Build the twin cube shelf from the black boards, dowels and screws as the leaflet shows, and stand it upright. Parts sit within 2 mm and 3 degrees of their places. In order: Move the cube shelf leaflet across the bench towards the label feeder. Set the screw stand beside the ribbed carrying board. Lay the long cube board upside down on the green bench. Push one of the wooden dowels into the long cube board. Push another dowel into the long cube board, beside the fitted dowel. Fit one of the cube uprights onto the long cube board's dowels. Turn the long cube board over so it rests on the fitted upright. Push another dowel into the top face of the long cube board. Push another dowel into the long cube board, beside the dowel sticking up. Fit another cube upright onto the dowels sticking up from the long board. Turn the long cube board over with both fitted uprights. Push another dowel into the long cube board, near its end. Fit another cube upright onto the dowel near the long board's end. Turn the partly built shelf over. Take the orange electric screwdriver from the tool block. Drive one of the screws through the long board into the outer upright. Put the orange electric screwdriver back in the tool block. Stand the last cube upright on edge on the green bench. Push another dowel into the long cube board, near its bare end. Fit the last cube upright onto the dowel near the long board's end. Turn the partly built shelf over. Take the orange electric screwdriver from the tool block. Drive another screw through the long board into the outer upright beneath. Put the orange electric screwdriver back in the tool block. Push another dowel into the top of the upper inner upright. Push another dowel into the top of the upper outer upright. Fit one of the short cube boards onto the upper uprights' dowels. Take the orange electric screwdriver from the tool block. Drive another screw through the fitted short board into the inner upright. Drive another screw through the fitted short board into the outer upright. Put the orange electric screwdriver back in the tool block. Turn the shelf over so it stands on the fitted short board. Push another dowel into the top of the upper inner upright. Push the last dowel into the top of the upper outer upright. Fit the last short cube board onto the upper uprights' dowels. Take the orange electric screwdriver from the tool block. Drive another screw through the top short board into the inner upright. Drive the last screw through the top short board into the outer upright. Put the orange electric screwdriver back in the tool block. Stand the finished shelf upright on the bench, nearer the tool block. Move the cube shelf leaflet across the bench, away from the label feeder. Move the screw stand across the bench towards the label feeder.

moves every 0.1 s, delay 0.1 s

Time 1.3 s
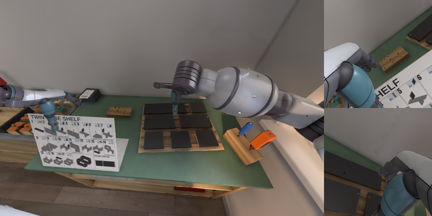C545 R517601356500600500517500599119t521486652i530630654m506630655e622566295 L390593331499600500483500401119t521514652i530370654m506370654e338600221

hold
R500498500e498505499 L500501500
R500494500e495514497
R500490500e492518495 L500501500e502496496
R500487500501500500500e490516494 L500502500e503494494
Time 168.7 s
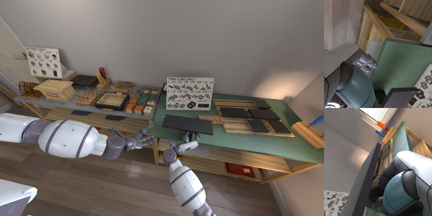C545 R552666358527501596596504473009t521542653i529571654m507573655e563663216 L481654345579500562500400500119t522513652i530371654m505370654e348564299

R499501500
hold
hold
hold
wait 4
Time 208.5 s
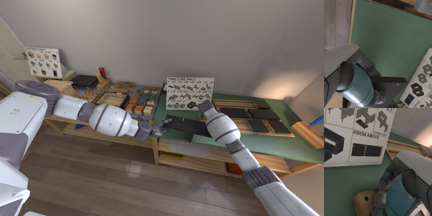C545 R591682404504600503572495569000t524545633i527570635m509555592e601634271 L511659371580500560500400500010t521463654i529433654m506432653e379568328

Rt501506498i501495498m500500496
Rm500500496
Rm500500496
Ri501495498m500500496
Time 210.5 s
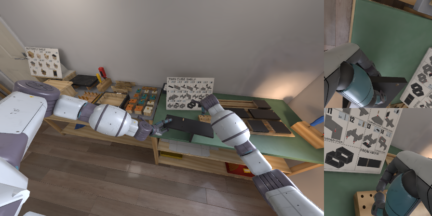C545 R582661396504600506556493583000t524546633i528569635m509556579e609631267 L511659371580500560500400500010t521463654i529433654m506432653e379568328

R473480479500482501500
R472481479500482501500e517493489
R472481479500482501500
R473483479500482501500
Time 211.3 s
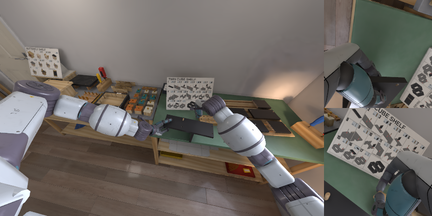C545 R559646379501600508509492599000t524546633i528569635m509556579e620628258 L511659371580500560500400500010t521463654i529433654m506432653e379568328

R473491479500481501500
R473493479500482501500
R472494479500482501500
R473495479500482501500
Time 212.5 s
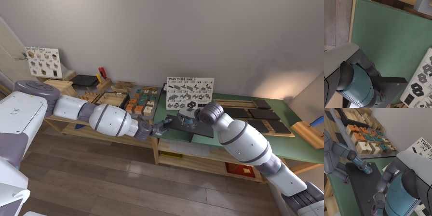C545 R532646359496600508450491586000t524546633i528569635m509556579e626625254 L511659371580500560500400500010t521463654i529433654m506432653e379568328

R500502500
R500501500
hold
hold
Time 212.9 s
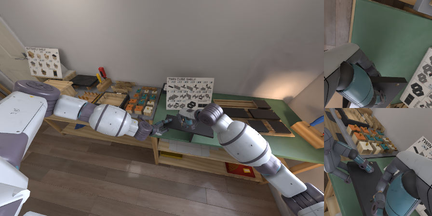C545 R532647359495600508451491586000t524546633i528569635m509556579e626626253 L511659371580500560500400500010t521463654i529433654m506432653e379568328

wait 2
R501503499500500499500
R501506498501500498500
R500509499
R500508500
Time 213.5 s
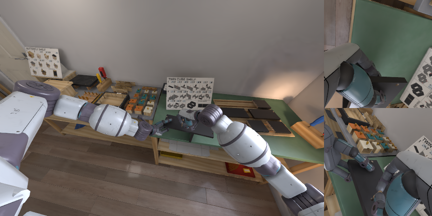C545 R532649358497600509450491586000t524546633i528569635m509556579e626626252 L511659371580500560500400500010t521463654i529433654m506432653e379568328

R500507500
R500505501
R500504501
R500503502
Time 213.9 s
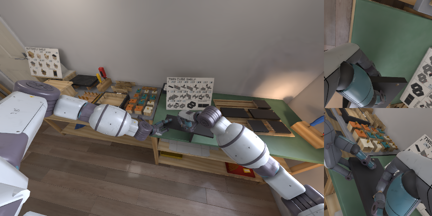C545 R533651359497600509450491586000t524546633i528569635m509556579e625627252 L511659371580500560500400500010t521463654i529433654m506432653e379568328

R500503501
hold
R500502500
R500502500
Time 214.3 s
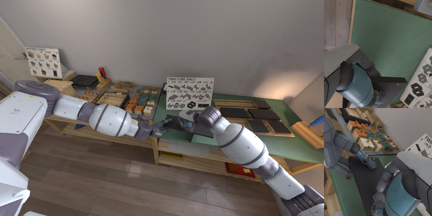C545 R533652359497600509450491586000t524546633i528569635m509556579e625627252 L511659371580500560500400500010t521463654i529433654m506432653e379568328

R500502500
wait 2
Rt502510495i502490494m500499501 Lt501476492i500516493m501507497
Rt503517492i503484490 Lt503465487i499522489m501510495
Rt503519490i504483489 Lt503464487i499523489
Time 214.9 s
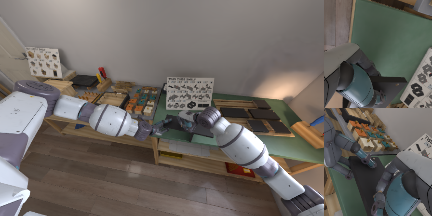C545 R533653359497600509450491586000t524546633i528568635m509556579e625627252 L511659371580500560500400500010t521462654i530433654m506432653e379568328

R500501500t503520490i503482489m500500499 Lt502464486i497525488m500511495
R500504500
R500507500 L500499500i498524488
R500509500
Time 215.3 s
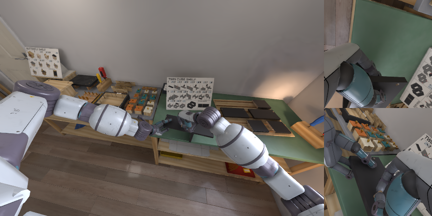C545 R533653359497600509450491586000t524546633i528568635m509555579e625627252 L511659371580500560500400501009t522462654i530433654m506432653e379568328

R500510500 L501497500
R500512501
R500512501 L501497500
R501513501
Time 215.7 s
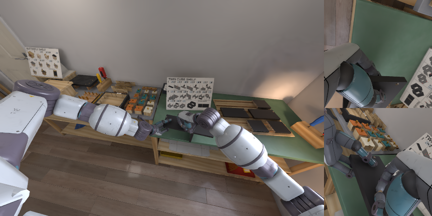C545 R532654359497600509450490586000t524546632i528568635m509555579e625628251 L511659371580501560500400501008t521461654i529432654m506432653e379568328

R501513500 L502496500t503466487m501512494
hold
R501510500
R500506501 L502497501
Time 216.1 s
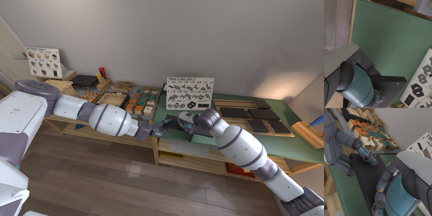C545 R533656359497600509450490586000t524547632i528569635m509555579e625628251 L511659371580501560501400501008t522461654i529432654m507432654e379568328

R500502501e502497503 L501498501
R500499501e502497503 L501500501
R500496500 L501500500
hold
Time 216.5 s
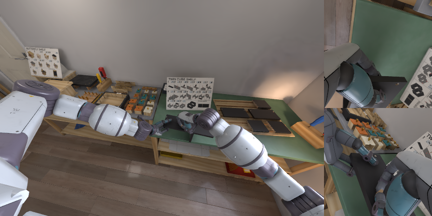C545 R533655359497600508450491586000t523547633i528568635m509555579e625627251 L511659371580501560500400501009t522461654i529433654m507432653e379568328

hold
hold
hold
Rt503515492i502486492
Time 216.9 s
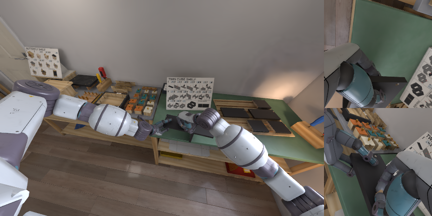C545 R533655359497600509450491586000t523547633i528568635m509555579e625627251 L511659371580500560500400500008t521461654i529433654m507432653e379568328

Rt501505497i501495497
R499497500t500499500i499500500 L500500500
R500495500i499501500
R500491500t500499500i499501500
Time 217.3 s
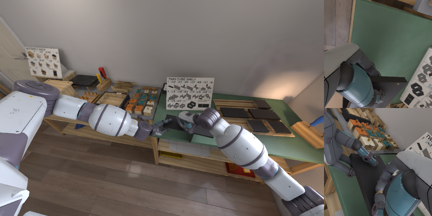C545 R532654359497600509450491586000t523545634i528569636m509555579e625627251 L511659371580500560500400500008t521461654i529433654m507432653e379568328

R500488500i500501499
R500482500t500498499i499503499
R500477500t501495500i499507500m500499505
R500477500t501496500m500498509
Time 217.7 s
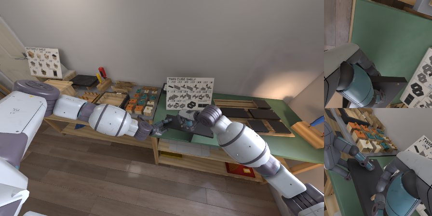C545 R533648359497600509450491586000t523544633i528571635m509555579e626626253 L511659371580500560500400500008t521461654i529433654m507432653e379568328

R500483500t501498500i499504500m500499511
R500491500
R500496500m500501505
hold
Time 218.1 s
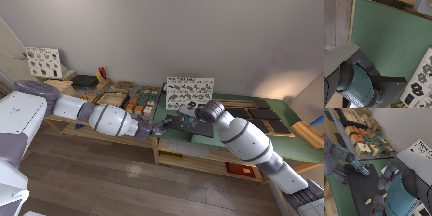C545 R533642359497600509450491586004t524541633i527576635m509554590e626624256 L511659371580500560500400500008t521461654i529433654m507432653e379568328

Rm500500502
L501500500
Ri500500501
Rt500496505i499505507m499500505
Rt500482516i498522518m499502525
Rt501466520i500541518m497527550
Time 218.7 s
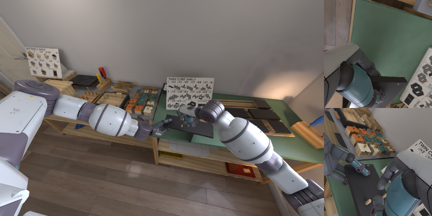C545 R532642359497600509450491586008t524538636i526579640m508554595e626623256 L511659371580500560500400500008t521461654i529433654m507432653e379568328

Rt500457514i503542510m497567554
Rt499465504i505527502m498565536
Rt497479499i504512499m500548512
Rt497490498i502506499m501522501
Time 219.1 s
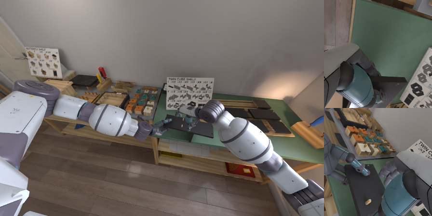C545 R532642359497600509450491586112t523491653i529626655m505620655e626623256 L511659371580500560500400500008t521461654i529433654m507432653e379568328

hold
Li499525488m500512494
R501500500t500502500i500499500m500499499 Lt503468489i499523489m500511494
R506500501t500503501m500500499 Lt502473491i499520491m500510495
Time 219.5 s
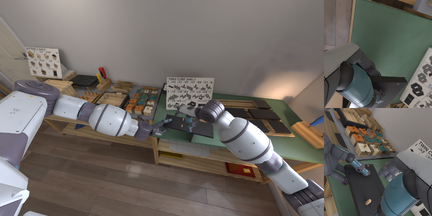C545 R532642359497600509450491586119t521487652i530629654m506630655e626623256 L511659371580500560500400500008t522461654i530433654m507432653e379568328

R513500502500501500500t500502501m500497500 Lt501476493i498517492m500508496
R525499503499503500500 Lt501478494i498515494m500507497
R536499504499504500500m500498500 Lt501480494i500513495
R546499506499505500500 Li500512495m500506497
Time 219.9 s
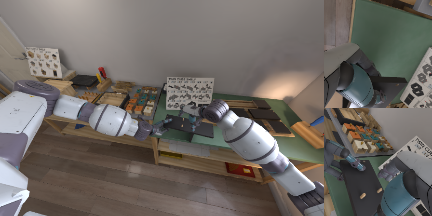C545 R540642360497600508453492588115t521489653i529622656m506627655e629622254 L511659371580500560500400500009t521462654i530433654m506432653e379568328

R552500507499506500500 Lt501481495
R554500507499506500500 Lt501482495
R554501506500506500500
R553501507500506500500 Lm500505498
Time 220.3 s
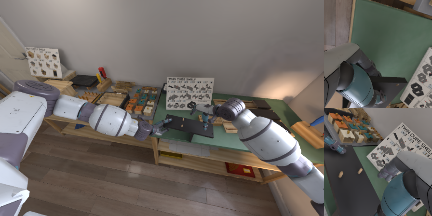C545 R560641363497600507460492591114t521490653i529622656m506627654e638616246 L511659371580500560500400500010t521463654i530433654m506432653e379568328

R553502507499506499500 Lt501483496i499511496
R554503507499506499500
R554505506499506500500 L500500500
R554506507499506500500
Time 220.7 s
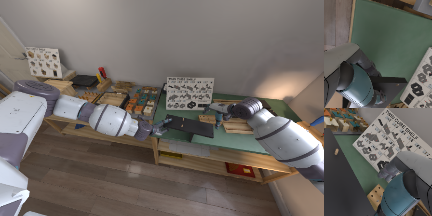C545 R585643366498600506468494595114t521490653i529622656m506627654e647607237 L511659371580500560500400500010t521463655i530433654m506432653e379568328

R554506507499506500500
R554507507500506499500
R553508506500506499500
R553509507499506500500e508488493
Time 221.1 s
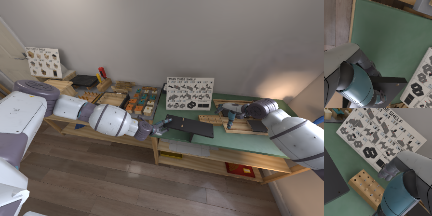C545 R605645368499600506475494597114t521490653i529622656m506627654e650604234 L511659371580500560500400500010t521463655i530433654m506432653e379568328

R554509507499506500500
R554509507499506499500
R553510506500505499500
R553509507500506499500
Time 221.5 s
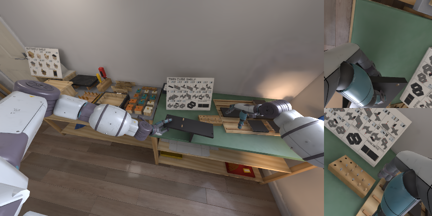C545 R627649371499600504483496599114t521490653i529622656m506627654e653600232 L511659371580500560500400500010t521463655i530433654m506432653e379568328

R554509507500506500500
R553508507499506500500
R553508507499506499500
R553508507499506499500
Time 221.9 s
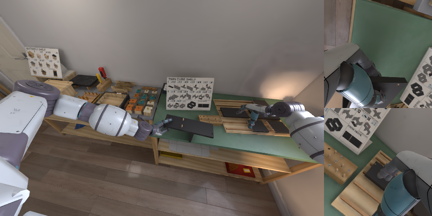C545 R649652374499600503492497600114t521490653i529622656m506627654e653598232 L511659371580500560500400500010t521463655i530433654m506432653e379568328

R554508506500506499500
R553507507500506499500
R552508507500506499500
R550509507499506499500
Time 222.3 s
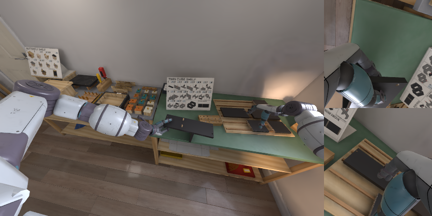C545 R674656377499600502501498600114t521490653i529622656m506627654e652598240 L511659371580500560500400500010t521463655i530433654m506432653e379568328

R546511506499505499500
R536517505500504499500
R526522503500503499500
R513525502
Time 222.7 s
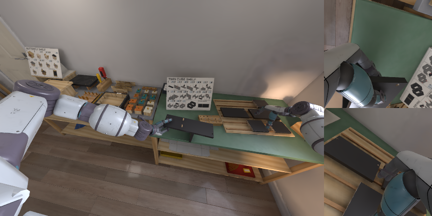C545 R689661379499600501506499600114t521490653i529622656m506627654e649598246 L511659371580500560500400500010t521463655i530433654m506432653e379568328

R505521501
R499515500
R500507500
R500502500
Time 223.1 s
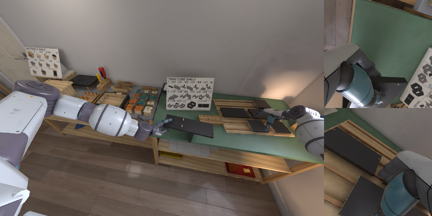C545 R691669379500600501507499600114t521490653i529622656m506627654e647601250 L511659371580500560500400500010t521463655i530433654m506432653e379568328

hold
hold
R500503501
R501506501
R501511501500501500500
